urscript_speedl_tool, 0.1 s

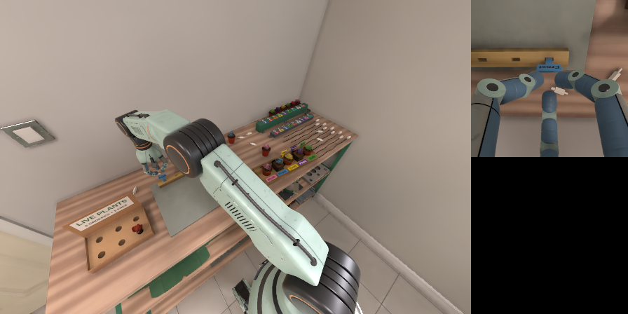R -354 561 456, 0 100 0, -100 0 -10, 16, tips 0 -16 146, 13 8 146, -14 8 147. Base. Head -33 46. Camera 1535, 0 72 69, 100 0 0

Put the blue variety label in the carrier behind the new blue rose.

speedl(in_tool([-0.005, 0.001, 0.090, 0.00, 0.00, 0.00]), a=5)
rq_move(213)
set_thumb([0.000, 0.000, 0.000])
set_index([0.000, 0.000, 0.000])
set_middle([0.000, 0.000, 0.000])
set_base([0.000, 0.000, 0.00])
set_head([0.00, 0.00])
